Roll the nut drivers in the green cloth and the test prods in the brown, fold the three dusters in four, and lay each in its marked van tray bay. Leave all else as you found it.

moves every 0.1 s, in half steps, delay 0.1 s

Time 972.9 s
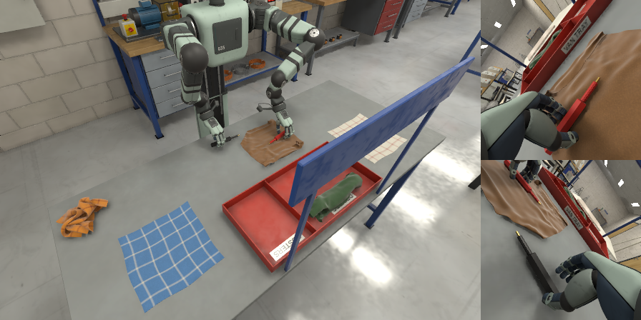C545 R475682465500600500565500424038t512514605i518564606m504565605r489565602e464578447 L550685480500600500439500579033t512484605i517438606m504438605r489438602e578595528

hold
Li501500499
hold
hold
hold
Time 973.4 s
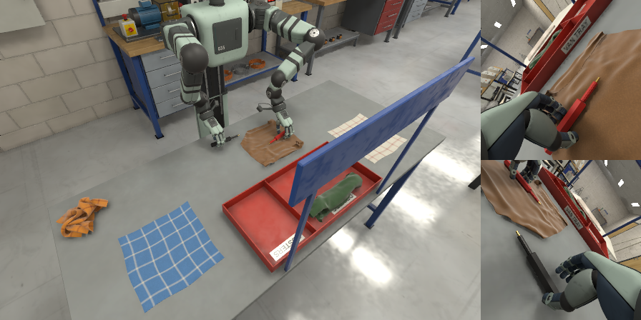C545 R475682465500600500565500424038t512514605i518564606m503565605r489565602e464579447 L550686480500600500439500579033t512484605i518439605m504438605r489438602e578595528

R497500503 Lt500499500i499500501
R497504503
R495506504
R495506504
R497506503 L501498502
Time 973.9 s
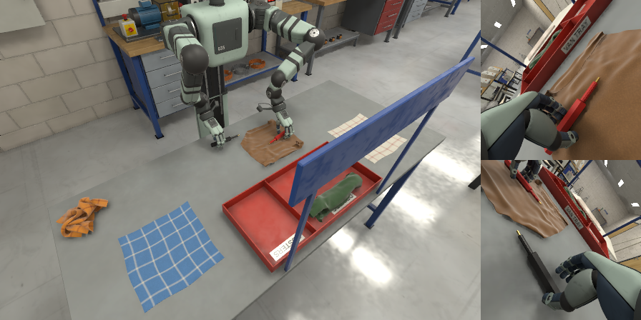C545 R474683466500600500565500424038t512514605i518564606m504565605r489565602e464580447 L550685480500600500439500579032t512483605i517439606m504438605r489438602e578595528

R497506503500498500500
R497506503
R497508503
R497506505
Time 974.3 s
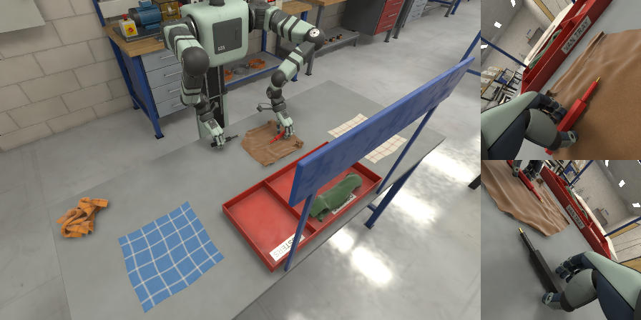C545 R474685466500600500566500425038t512514605i518564606m503565605r489565602e464582447 L550685480500600500439500579032t512483605i517439606m504438605r489438602e578595529

hold
hold
Rt500503500i500499500m500499500 Lt500499500i500502500r500501500
Rt500507500i500495500m500495500r500496500 L501498502t500495500i500505500m500504500r500504500
Ri500494500 Lt500494500i500506500m500505500r500505500
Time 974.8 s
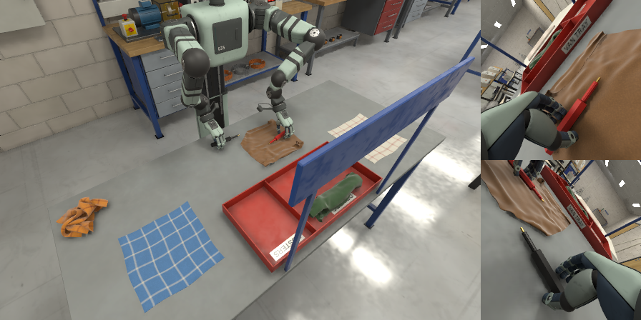C545 R475686466500600500566500425036t512515605i518564606m504564605r489565602e464583447 L550685480500600500439500579031t512482605i517439606m504438605r489438602e578595529

Rt500507500i500494500m500495500r500495500 Li500506500r500505500
R496498501t500506500i500494500m500495500r500496500 Lt500495500i500506500m500505500r500505500
Rt500506500i500494500m500495500r500496500 L498498501t500495500i500506500m500505500r500505500
Rt500505500i500494500m500495500r500496500 Lt500500499i500503500m500505500r500505500
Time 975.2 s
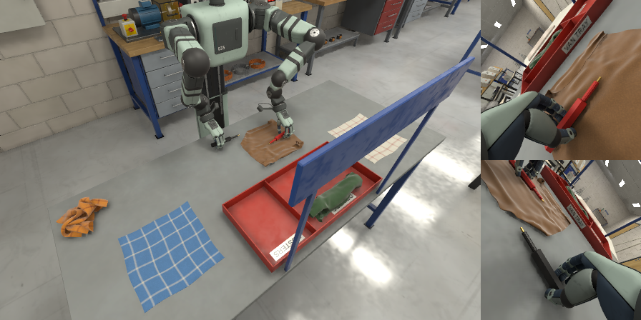C545 R475685466500600500566500425023t512522605i518557606m504559605r489560602e464582447 L551685480500600500439500579020t513477605i517446606m504443605r489444602e578595529

Rt500501500i500498500m500495500r500496500 Lt500501499i500501499m500505500r500505500
Rt500501499m500495500r500496500 Lm500505500r500505500
Rm500494500r500496500 Lt500499500m500505500r500505500
Rt501510497i500493498m500499499r500494500 Lt500498500i500502500m500501500r500504500
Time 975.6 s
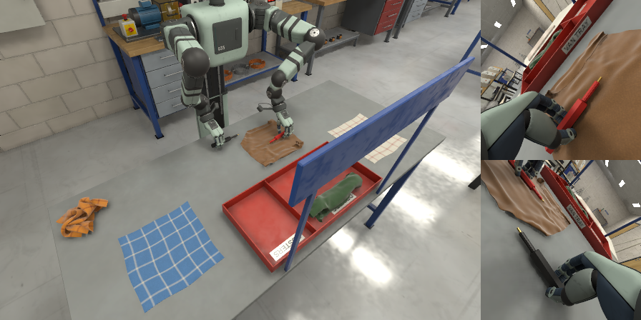C545 R475685466500600500566500425018t512523605i518555606m504553606r489555602e464582447 L550685480500600500439500579018t512479604i517447605m504449605r489450602e578595529

Rt502518495i500490497m500498498r500493500 Lt501490498i500506499m500502499r500503500
Rt503525492i499486496m500496497 Lt501481495i500511497m500504498r501503499
Ri499487496r500497499 Lt502478493i500512496m500506497r501504498
Rt501521493m500495498r501496499 Lt501479493
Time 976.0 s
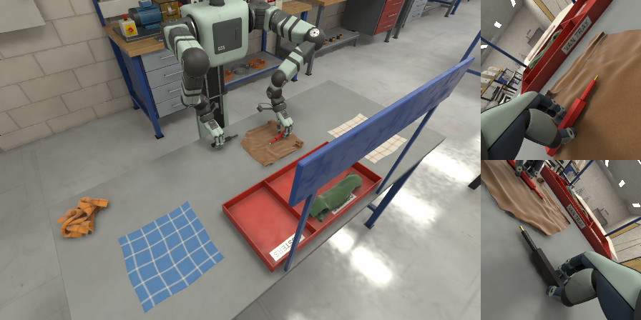C545 R475685466500600500566500425014t513526604i518553606m503552605r489550603e464582447 L550685480500600500439500579015t513477604i518449605m503450605r489452603e578595529

Ri500486495 Li499512496
Lr500503499
Rr500496498 Lt501480493
Lm500506498
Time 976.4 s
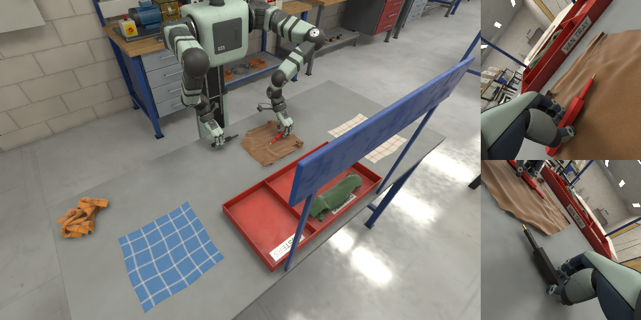C545 R475685466500600500566500425013t514527605i518553606m503552605r490550603e464582447 L550685480500600500439500579013t514476604i518449605m503451605r490453602e578595529

hold
hold
hold
hold
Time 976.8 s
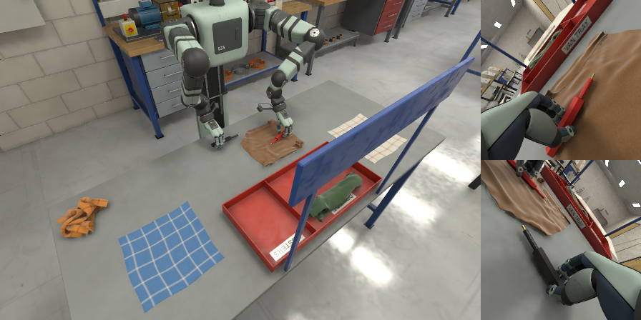C545 R475685466500600500566500425013t514527605i518553606m503552605r489550602e464582447 L550685480500600500439500579012t514475604i518449606m503451605r489453602e578595529

hold
Rt499520492r501497499
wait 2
R497494503 L499494503
R497488503 L499490503
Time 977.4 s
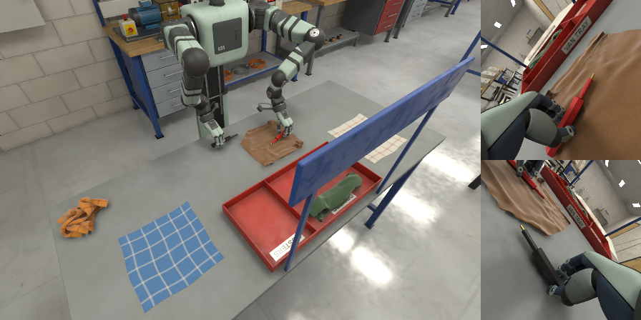C545 R475685466500600500566500425013t513527604i518553605m503552605r490551602e464582447 L550685480500600500439500579012t514475604i518449606m503451605r489453602e578595529

R496484501 L499488503499500498500
R496484501 L499488503
R496486501 L499488503
R497486503 L499488503
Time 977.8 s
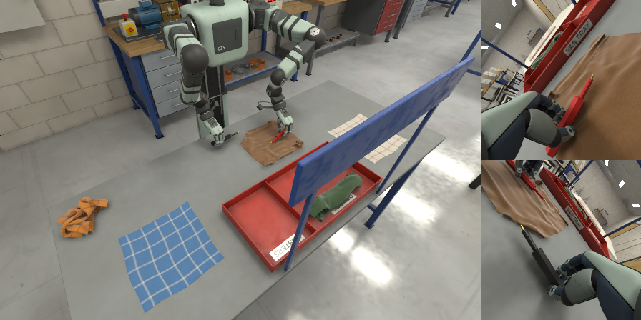C545 R475682465500600500566500425013t513527604i518552605m503552605r490551602e464579447 L550683480500600500439500579012t514475604i518449606m503451605r489453602e578594528

R498484501 L499488503
R498486501500502500500 L499488503
R497492503
hold
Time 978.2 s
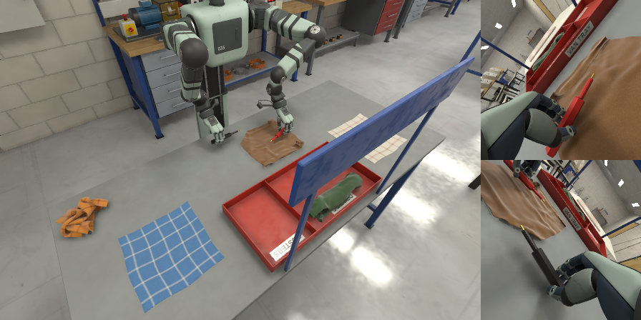C545 R475680465500600500565500424013t513527604i518552605m503552605r490551602e464575447 L550681480500600500439500579012t514475604i518449606m503451605r489453602e578592528

hold
hold
L484498495502506499500
Rt500520493i499488496r500495498 L468498487502514499500
L463496483500518500500
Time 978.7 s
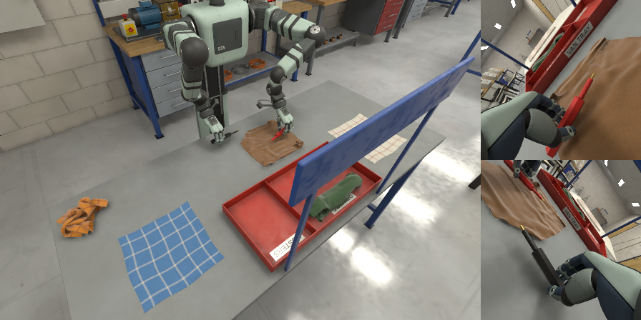C545 R475680465500600500565500424013t513527604i518552605m503552605r490551602e464575448 L549681480500600501440500580012t514475604i518449606m503451605r489453602e577592527

L463498485498518501500
L463498485498518501500
L466498486500518500500
L479498492500512500500
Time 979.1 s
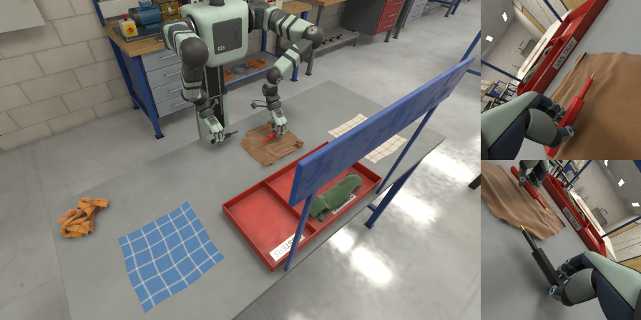C545 R475680465500600500565500424013t513526605i518553605m503552605r489550602e464575448 L541681475500600500452500588012t514475604i518449606m503451605r489453602e575592524

hold
hold
hold
hold
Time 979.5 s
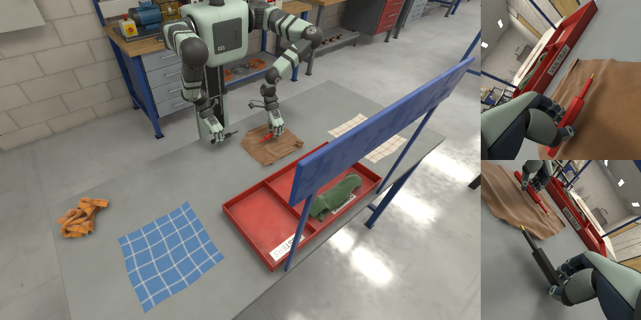C545 R475680465500600500565500424013t513526605i518553605m503552605r489550602e464575448 L539681474500600500457500590012t514475604i518449606m503451605r489453602e574591523

L503502503500502500500
L506506504500504500500
L506510506499506503500
L504508505499506503500
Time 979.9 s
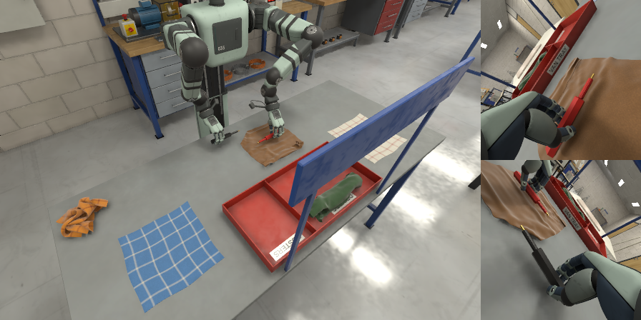C545 R475680465500600500565500424013t513526605i518553605m503552605r489550602e464575448 L539682474500600500458500591012t514475604i518449606m503451605r489453602e575591525

L504504505500504500500
hold
hold
L498498501
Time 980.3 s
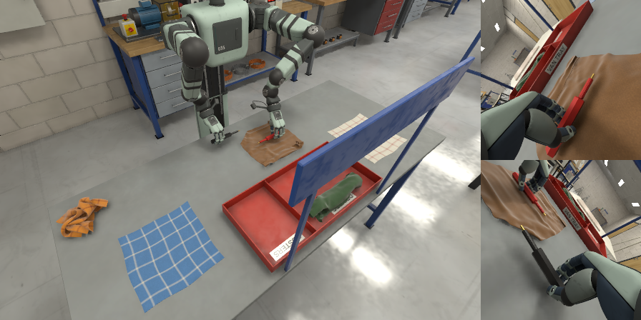C545 R475680465500600500565500424013t513526605i518553605m503552605r489550602e464575448 L540683475500600500461500592012t514475604i518449606m503451605r489453602e576591525

hold
L499502503
L499504503
L498506501
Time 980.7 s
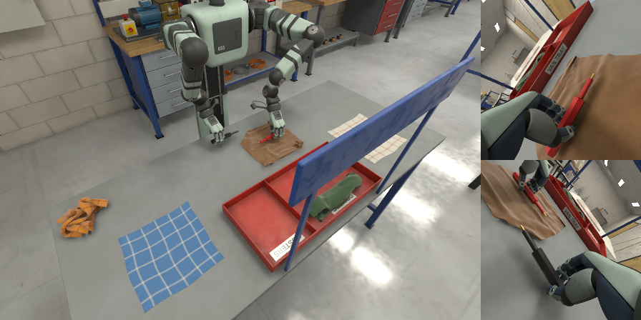C545 R475680465500600500565500424013t513526605i518553605m503552605r489550602e464575448 L540683475500600500461500592012t514475604i518449606m503451605r489453602e576592525

L498506501
L497506503
Rt499520493r501495497 L497506503
L499506503
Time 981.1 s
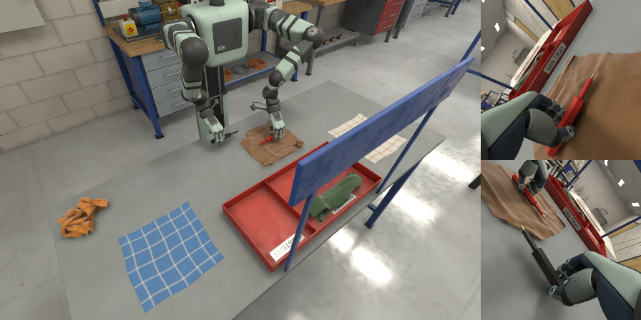C545 R475680465500600500565500424013t513526605i518553605m503552605r489550602e464575448 L540685475500600500461500592012t514475604i518449606m503451605r489453602e575592525

L499506503
Rr501496498 Le501508504
L499498503
hold
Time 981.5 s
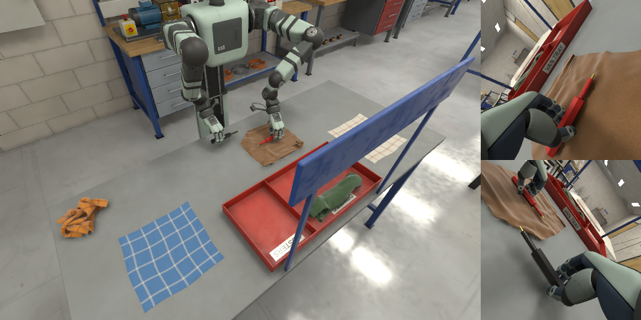C545 R475680465500600500565500424013t512526605i518552605m503552605r490550601e464575448 L540686475500600500461500592012t514475604i517449605m503452605r489453602e575593525

hold
Rr500497499
hold
hold
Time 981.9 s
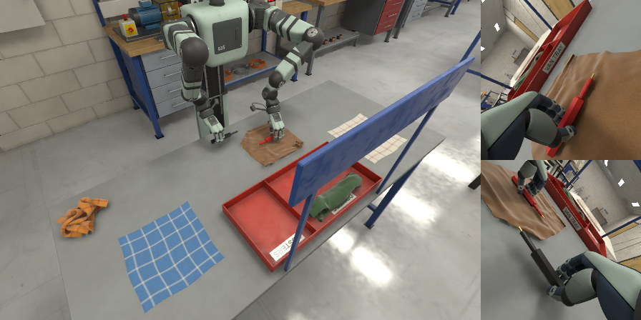C545 R475680465500600500565500424013t512526605i518552605m503552605r490551601e464575448 L540686475500600500461500592012t514475604i517449606m503452605r489453602e576593525

Lt500482494i500511496m501504498r500501499
Lt499491497i500503498m501498499r500496500
L499496503t499501500i500495500m500493500r500491500
Lt499505500i500492500m500492500r499489500
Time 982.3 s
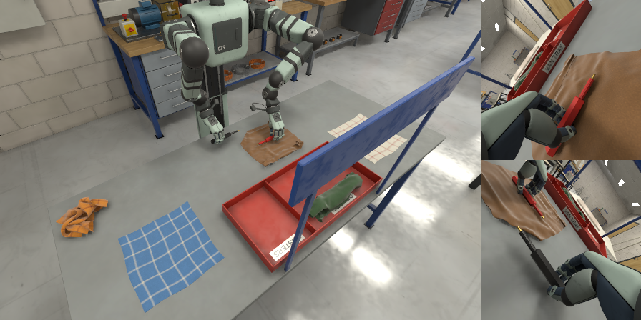C545 R475680465500600500565500424013t512526605i518552605m503552605r490551601e464575448 L540686475500600500461500592013t514475604i518449605m503450605r489452602e576593525

Lt499506501i500493500m500491500r500491500
Li500495500m500495500
Li500498500r501498500
hold
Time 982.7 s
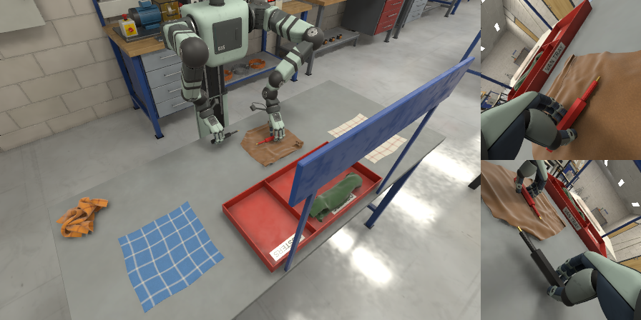C545 R475680465500600500565500424013t512526605i518552605m503552605r490551601e464575448 L540685475500600500461500592027t513480605i518441605m503441605r489441602e576593525

Rt501520493 Lt500499500i500501500
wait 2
R501496502 L501488502
R504494501500498500500 L501478502
R506494498 L501474502
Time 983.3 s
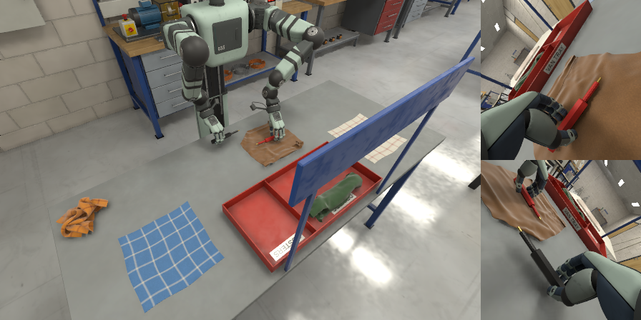C545 R475679465500600500566500425013t512526605i518552605m503552605r490551601e465573448 L540683475500600500461500592027t513480605i518441605m503441605r490440602e576592526

R506494498500498500500 L499474504497500499500
R506492498 L501474504
R508492499500498500500 L502476506500502500500
R521496501499496498500 L508482518500512500500
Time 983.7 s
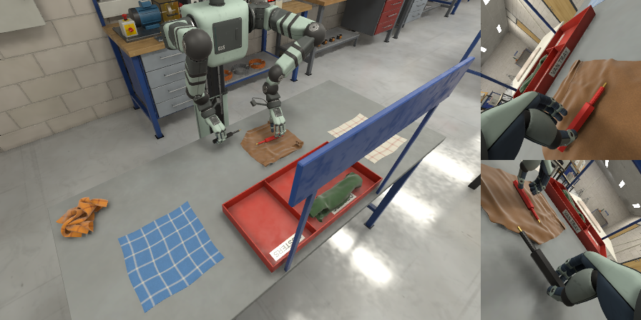C545 R477678464500600500567501425013t512526605i518552605m503552605r490551601e467569450 L540678475500600499461501592027t513480605i518441605m503441605r490440602e576589526

R535498503e552478538 L517486534500522500500
R541496503 L522490543500526500500
R543494503498498501500 L525490544500526500500
R542496501 L522488543500526500500
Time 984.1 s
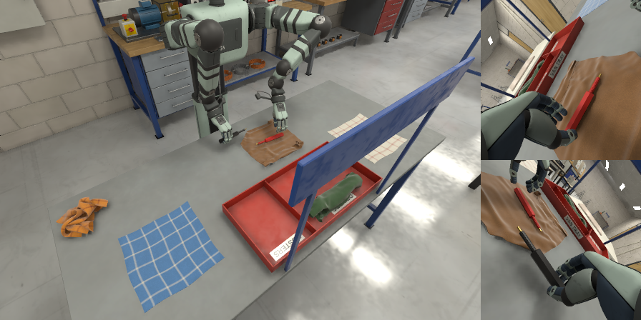C545 R486678465500600500568500427013t512526605i518552605m503552605r490551601e478564458 L545675483500600500478500598027t513480605i518441605m503441605r490440602e586584538

R540496500t502520493r501496498 L519488540500526500500
R540498502500498500500 L519490540499528498500
R541498503 L520490542499528498500
R541498503500498500500 L521490544500526500500
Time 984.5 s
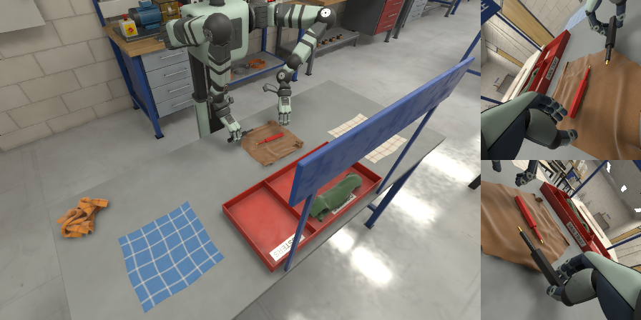C545 R494677465500600500569500428013t512526605i518552605m503552605r490551601e483563463 L549674491501600500496501600027t513480605i518441605m503441605r490440602e591581549

R541498503500498500500 L520492542500526500500
R541500510e509502508 L514494536500530500500
R540500514e504510501 L509496529500534500500
R540502514e508512504 L509500527500534500500
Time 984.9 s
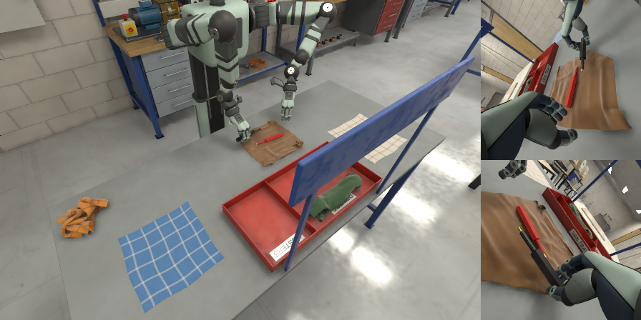C545 R505677467500600500570500429013t512526605i518552605m503552605r490551601e486563466 L553672500500600499521501598027t513480605i518441605m503441605r490440602e595580566

R541502516e507514502 L509500527499534498500
R542502518e506518498 L509498527499536498500
R541502516m501496498r500497499e506516500 L507498527502534499500
R541504516e506518500 L507500527502534499500
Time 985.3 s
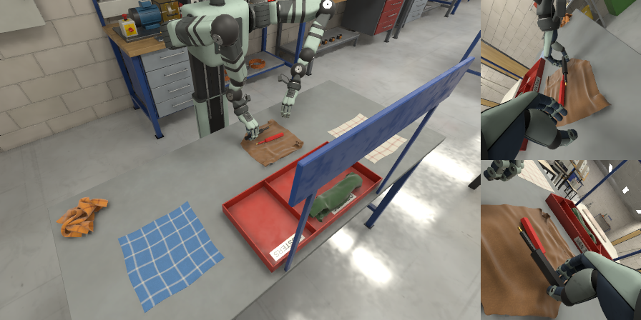C545 R514678469500600500570500429013t512526605i518552605m503552605r490551601e487565467 L555672505500600499543501590027t513480605i518441605m503441605r490440602e596579572

R537502515e503520497 L506500525500532500500
R522500510e501512497 L503498516500518500500
Re499506498
hold
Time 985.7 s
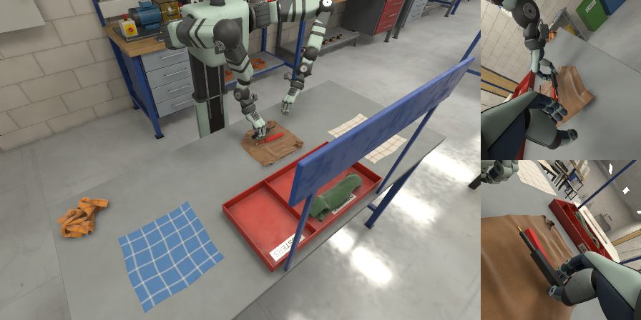C545 R520679472500600500570500429013t512526605i518552605m504552605r490551601e489569467 L556672509500600499558501581027t513480605i518441605m503441605r490440602e595578575

hold
hold
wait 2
R497498499 L496500499
hold
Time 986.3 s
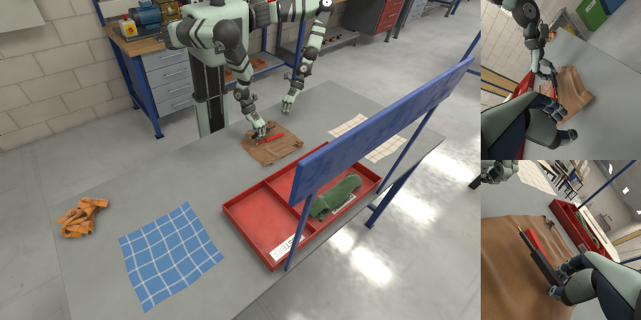C545 R520679472500600500570500429013t512526605i518552605m504552605r490551601e488568467 L556672509500600499558501581027t513480605i518441605m503441605r490440602e595578575

hold
R498500501
hold
R496502501
R494506502499504498500
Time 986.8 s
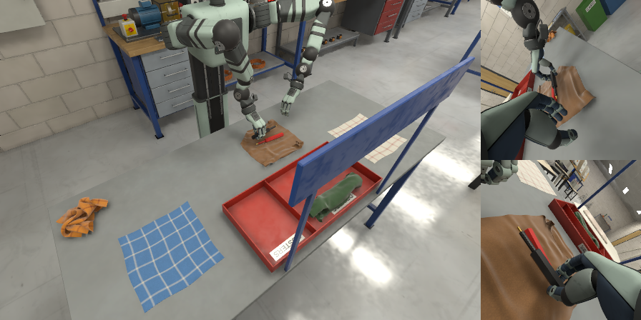C545 R520679472500600500570500429013t512526605i518552605m504552605r490551601e488569466 L556672509500600499558500581027t513480605i518441605m503441605r490440602e596578575

R494510502499508498500
R494510502500508500500
R494510502500508500500
R494512502500508500500e503524497
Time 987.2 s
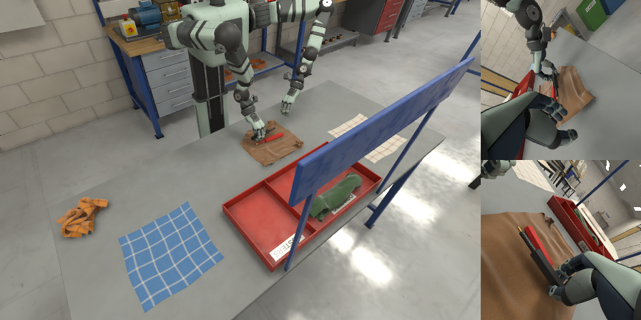C545 R520681472500600500567500426013t512526605i518552605m504552605r490551601e489571467 L556672509500600499558500581027t513480605i518441605m503441605r490440602e596578575

R494508502500506500500e497522490
R494504502
R496500501
hold
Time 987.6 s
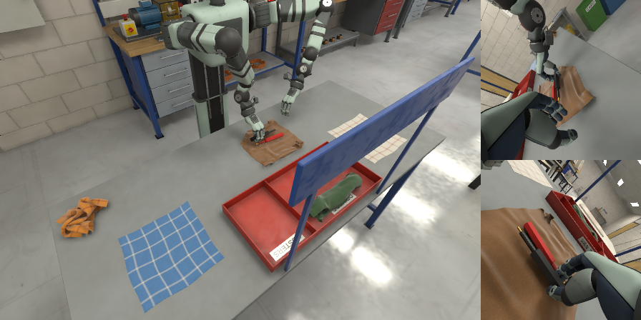C545 R519683472500600500564500423013t512526605i518552605m504552605r490551601e489575466 L556672509500600499558501581027t513480605i518441605m503441605r490440602e596577575

L498498501500502500500
hold
hold
R498500501
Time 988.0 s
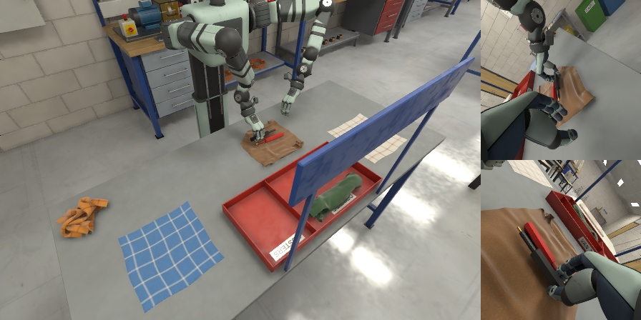C545 R519683472500600500564500423013t512526605i518552605m504552605r490551601e490575466 L556672509500600499559501581027t513480605i518441605m503441605r490440602e595577575

R496504501t503520493i498487496m500496499r500497499
R496506501500502500500
R498506501
R498506501
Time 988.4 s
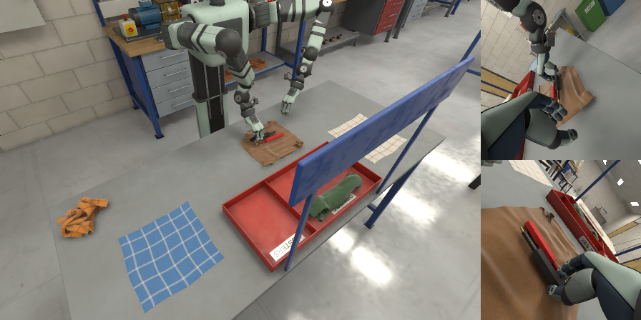C545 R519684472500600500563500422013t514527605i516553606m504552605r490550601e490576466 L556672509500600499559501581027t513480605i518441605m503441605r490440602e595577575

R496506501
R496506501t500519493
R496506501
R496504501
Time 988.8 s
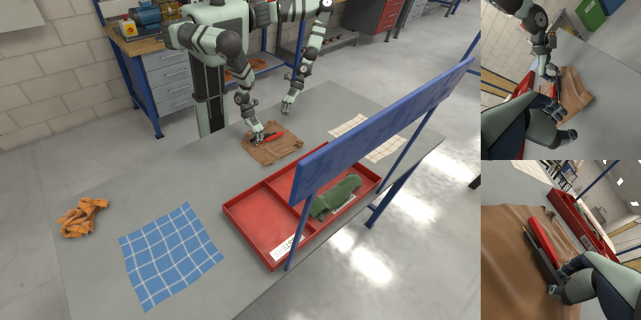C545 R519685472500600500563500422013t514527605i516553606m504552605r490550601e490577466 L556672509500600499559501581027t513480605i518441605m503441605r490440602e596577575

R498498501t501521492i501487495m500495498r500501501
hold
hold
hold
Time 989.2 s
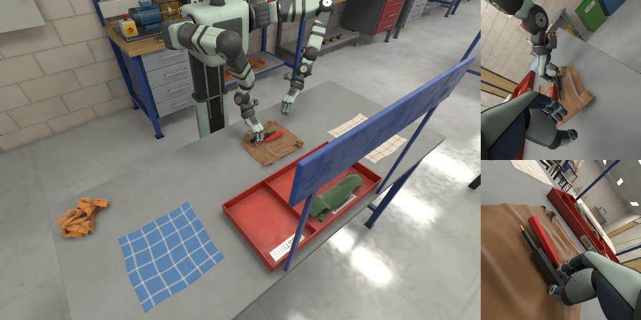C545 R519685472500600500563500422012t513527604i518552605m504552605r490552602e490577466 L556672509500600499559501581027t513480605i518441605m503441605r490440602e595577575

hold
hold
R496498501t501517494i500490497m500496498r500498500
Rt500507498i500496499m500498499r500499500
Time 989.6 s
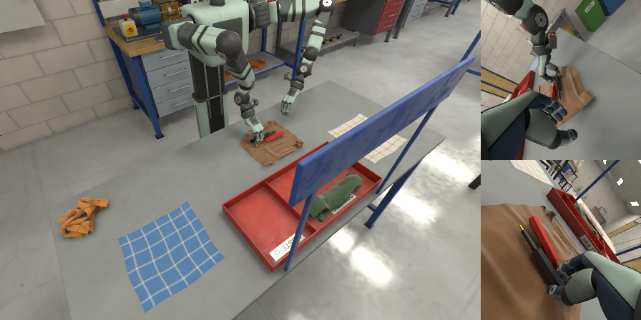C545 R519685472500600500563500422012t513527604i518552605m504552605r490552602e490577466 L556672509500600499559501581027t513480605i518441605m503441605r490440602e595577575

R497498503t500499500i499500500m500501500r500501500
Ri499500500
Ri500501500m500501500
Rt500500499m500501500r500502500
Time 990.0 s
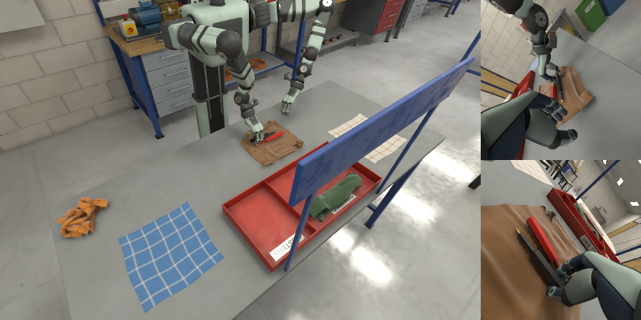C545 R519685472500600500563500422016t513525605i517554606m504553605r490553602e490577466 L556672509500600499559501581027t513480605i518441605m503441605r490440602e595577575

Rt500498500i500502500m500503500r500503500
Rt500494500i500505499m500505500r500506500
Rt500495500r500504500
Rt500497500i500503500
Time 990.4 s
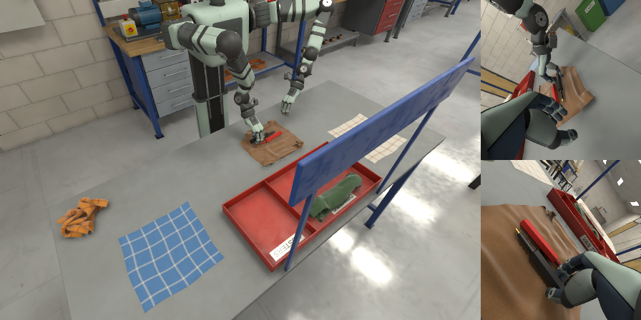C545 R519685472500600500563500422025t512521605i518558605m504558605r490558602e490577466 L556672509500600499559501581027t513480605i518441605m503441605r490440602e595577575

Rr500501500
Ri500499500
R496488499 L496498499
R496478501 L494498500500502500500
R496474501 L492498501500504500500
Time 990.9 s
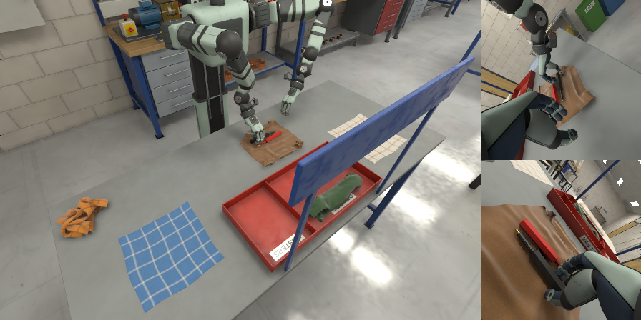C545 R519684472500600500563500422026t512520604i518558605m504559605r489559602e490575466 L556672509500600499559501581027t513480605i518441605m503441605r490440602e595577574

R498474501 L492500501
R498474501 L494500500502502499500
R496476501499500498500 L494498500502502499500
R496486501
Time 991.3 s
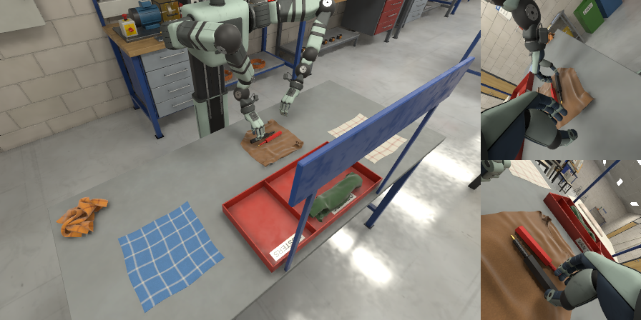C545 R519678472500600500563500422026t512520604i518558605m504559605r489559602e489570467 L555672509500600500561500579027t513480605i518441605m503441605r490440602e595577573

hold
hold
R500498500t500498500i500502500m499502500r500502500
R504498501500502500500t500495500i500506500m499505500r500505500
R506500500t500492500i500509500m500508500r500509500
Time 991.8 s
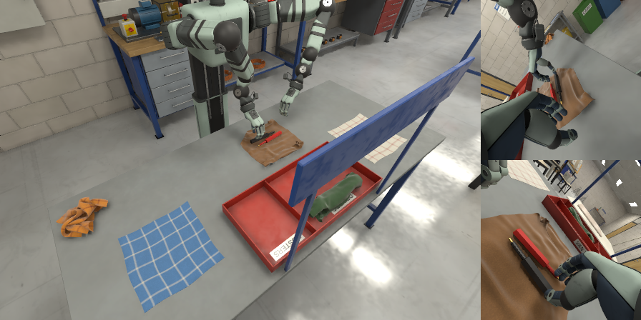C545 R519677472500600500563500422028t512519604i518559605m503560605r489560602e489570467 L555672509500600500561500579027t513480605i518441605m503441605r490440602e595577573

R507500502500502500500t500489500i500511500m500510500r500511500
R507500502t500488500i500511500m500511500r500511500
R507498502t500488500i500511500m500512500r500511500
R504498501500502500500t500488500i500511500m500512500r500511500
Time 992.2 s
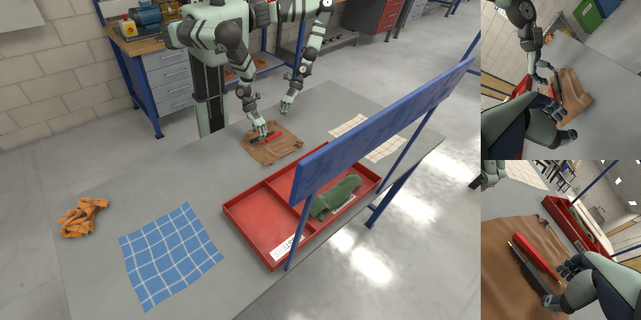C545 R521677472500600500562500421049t512509605i518570605m503570605r489571602e490570467 L555672509500600500561500579027t513480605i518441605m503441605r490440602e595577573

R506498500
R507500502
R505500503500502500500
R504498501
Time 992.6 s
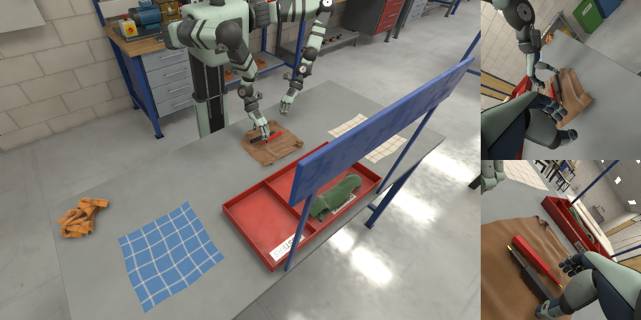C545 R523677472500600500561500421071t512497605i518581605m503581605r489581602e490570468 L555672509500600500561500579027t513480605i518441605m503441605r490440602e595577573

R506498500
R506498500500502500500
R506500500
R506498500
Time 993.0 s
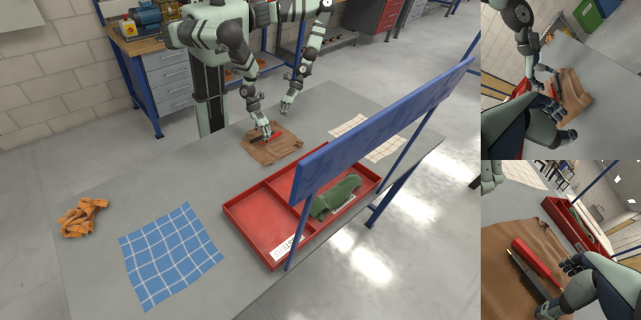C545 R525677472500600500560500420072t512497605i518581605m503582605r489582602e491570469 L555672509500600500561500579027t513480605i518441605m503441605r490440602e595577573

R507498502
R507498502500502500500e499508496
R504500501e495510491
R502500499e496508493
